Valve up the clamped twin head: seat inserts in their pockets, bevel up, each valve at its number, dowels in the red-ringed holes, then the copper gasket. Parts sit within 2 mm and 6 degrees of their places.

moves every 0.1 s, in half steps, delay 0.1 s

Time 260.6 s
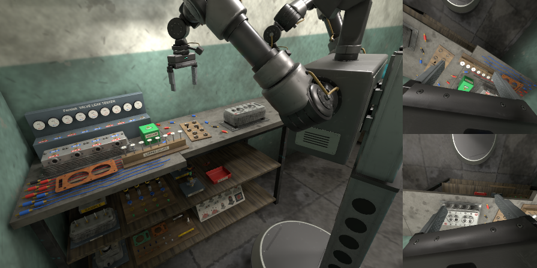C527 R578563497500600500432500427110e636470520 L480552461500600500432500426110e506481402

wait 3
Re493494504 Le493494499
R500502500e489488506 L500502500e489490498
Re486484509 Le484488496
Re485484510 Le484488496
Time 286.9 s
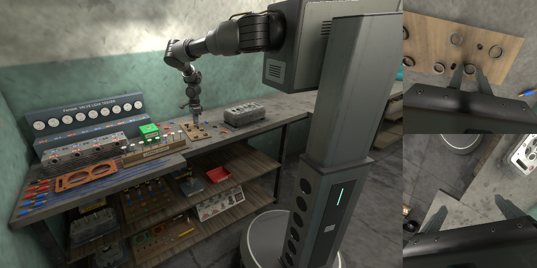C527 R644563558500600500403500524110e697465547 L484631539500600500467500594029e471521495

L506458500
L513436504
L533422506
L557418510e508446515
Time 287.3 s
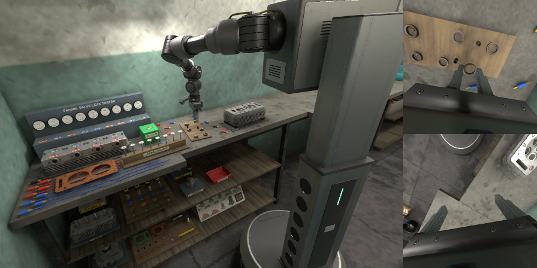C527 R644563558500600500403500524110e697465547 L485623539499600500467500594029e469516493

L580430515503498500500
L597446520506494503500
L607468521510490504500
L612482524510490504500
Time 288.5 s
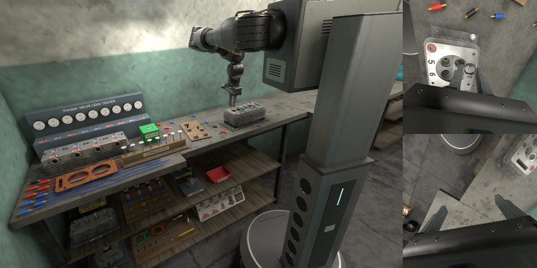C527 R644563558500600500403500524110e697465547 L544606552492599514456484588029e501510519

L593508521506494503500
L568516515
L541518512
L516516507503500500500
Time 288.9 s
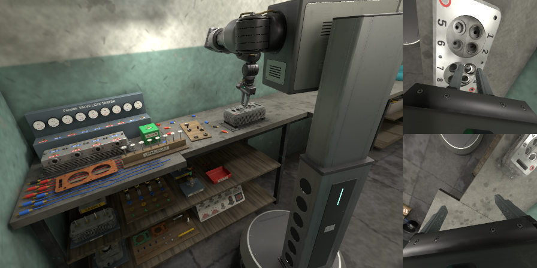C527 R644563558500600500403500524110e697465547 L562608557490598517452480586029e519512525

L500510503
L497506500
L500502500
hold
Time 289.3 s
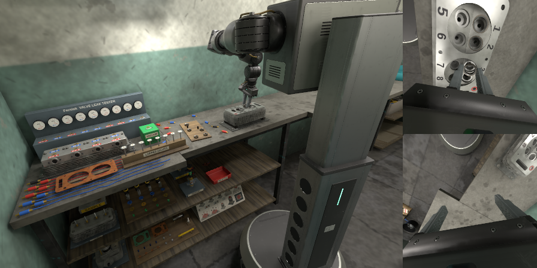C527 R644563558500600500403500524110e697465547 L564610558490598519452479585029e522514526

hold
L500506500
L497512500499500499500
L497514500
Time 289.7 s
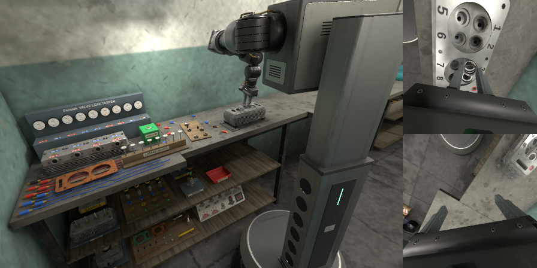C527 R644563558500600500403500524110e697465547 L564610558490598518452479585029e522515526

L497510503
hold
L500502500
hold
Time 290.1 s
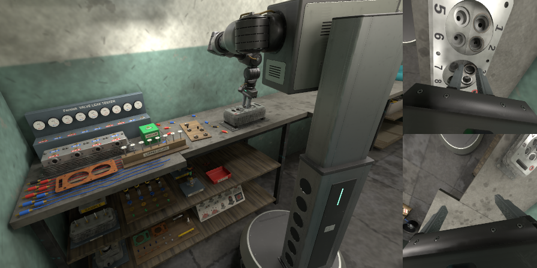C527 R644563558500600500403500524110e697465547 L564613558490598518452480585029e522516526

hold
hold
L500500500500500500510
L500500500500500500504
L501496499500500500506
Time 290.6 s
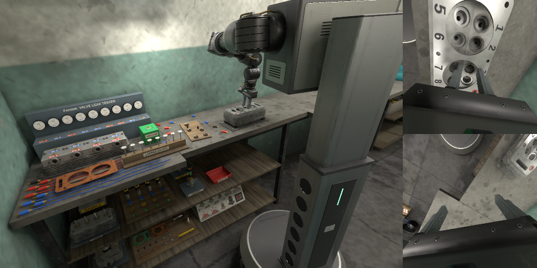C527 R644563558500600500403500524110e697465547 L564613558490598518452480585039e522516526

L501488496
L501476496
L498468493
L484458491
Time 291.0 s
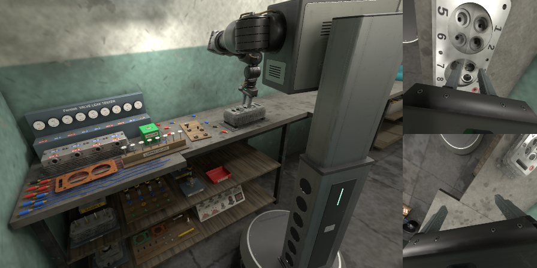C527 R644563558500600500403500524110e697465547 L564610558490598518452480585039e521515526

L459452486e464446494
L427458484497502500500e439438486
L403480483493508499500e417454474
L391504482491510497500e396496462
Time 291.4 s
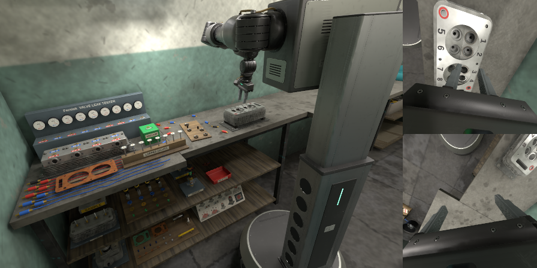C527 R644563558500600500403500524110e697464547 L555602555490598517453480586039e514506524

L385516488490512496500
L385524488491510497500
L386528489493510496500
L389528489494508497500
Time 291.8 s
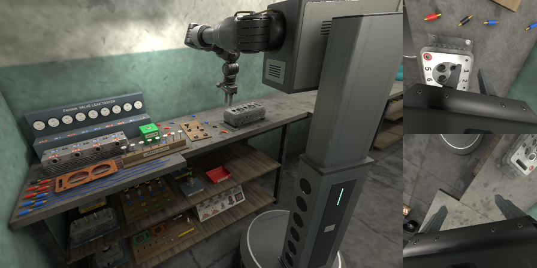C527 R644563558500600500403500524110e697465547 L532605552494599512459487590039e495506516

L389528489494508497500
L389528489493508499500e442506454
L388528491494508497500e448506456
L388528491494508497500e456504462
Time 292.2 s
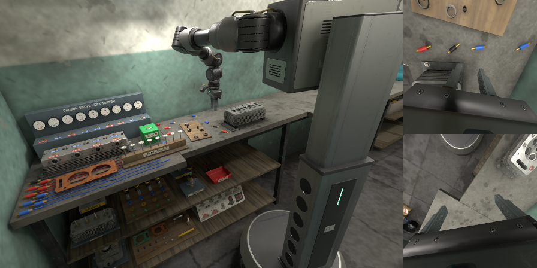C527 R644563558500600500403500524110e697465547 L510610549496600507465492593039e480509506

L386530489494508497500
L389526492493510499500
L389530489491514497500
L396532490491512497500
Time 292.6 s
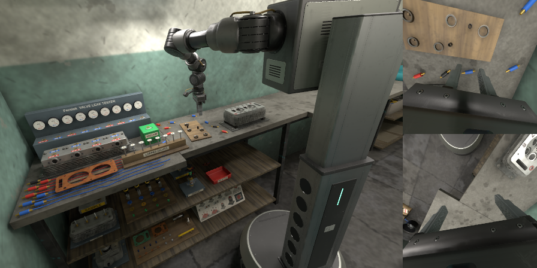C527 R644563558500600500403500524110e697465547 L488617547498600503471497596039e473510498

L404534492
L426534494
L453528494
L479520499
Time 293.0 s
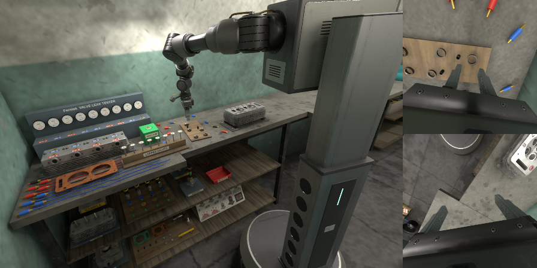C527 R644563558500600500403500524110e697465547 L470623545500600500475500597039e471515496

L493508499
hold
hold
L500500500500502500500
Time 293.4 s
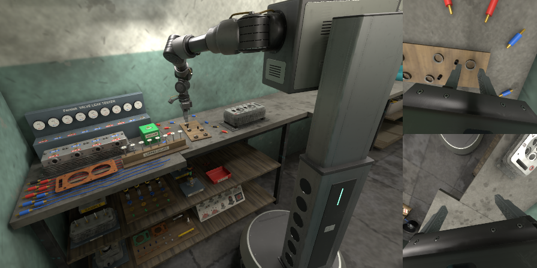C527 R644563558500600500403500524110e697465547 L468625545500600500475500597039e471517496

L500500500
hold
L500502500
L501510501
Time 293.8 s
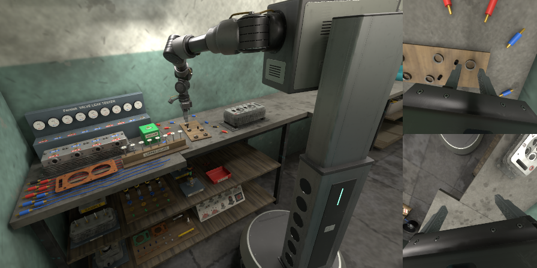C527 R644563558500600500403500524110e697465547 L468625545500600500475500597039e471517496

L501520501
L501528501
L499530501
L501524501
